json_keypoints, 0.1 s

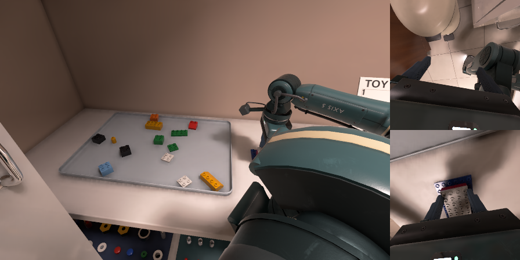R 188 -530 824, 1 -1 -100, 52 -85 1, 57. L 133 284 527, 0 13 -99, 13 -98 -13, 110. Base. Head -50 36. Camera 85 -64 1208, 52 -62 -58, -77 -64 0
{"right": {"points": [187.6, -528.4, 943.9, 168.5, -496.8, 823.5, 208.2, -562.2, 824.4]}, "left": {"points": [133.3, 268.2, 645.8, 141.5, 219.6, 518.5, 124.4, 347.4, 535.0]}, "base": [0.0, 0.0, 0.000], "head": [-0.872, 0.623]}

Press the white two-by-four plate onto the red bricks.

{"right": {"points": [188.5, -527.7, 941.9, 164.7, -490.4, 821.4, 212.2, -568.6, 822.5]}, "left": {"points": [133.7, 267.2, 647.2, 141.7, 219.0, 519.7, 124.7, 346.7, 536.6]}, "head": [-0.870, 0.624]}
